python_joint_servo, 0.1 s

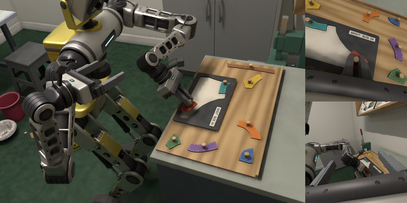R joints 10 45 62 134 -48 87 -13, 246 -267 335, 46 89 -7, 89 -45 10, 110. L joints 79 4 -89 111 -141 104 99, 416 -62 69, 66 -1 -75, -2 -100 -1, 13. Torso joints 328. Base. Camera 631 -850 809, -31 68 -66, 94 31 -12
right.servo_j([0.180, 0.781, 1.074, 2.341, -0.830, 1.526, -0.234])
right.gripper.move(0.110)
left.servo_j([1.384, 0.065, -1.548, 1.942, -2.456, 1.813, 1.725])
left.gripper.move(0.013)
torso.move(0.328)
base.move(0.000, 0.000, 0.000)

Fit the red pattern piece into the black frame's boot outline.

right.servo_j([0.179, 0.779, 1.075, 2.341, -0.830, 1.527, -0.235])
left.servo_j([1.408, 0.030, -1.575, 1.908, -2.430, 1.819, 1.784])
left.gripper.move(0.000)
